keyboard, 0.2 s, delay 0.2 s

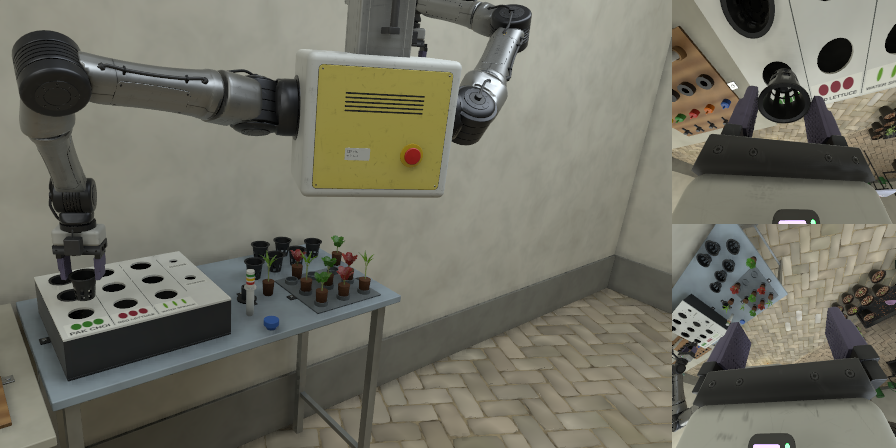R 214 53 1690, 0 100 0, 98 0 20, 94. L -514 511 1047, 0 100 1, 99 0 12, 59. Base. Camera 706, 2 33 94, 100 -7 0

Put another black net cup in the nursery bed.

L> a1 f5 s1 x2
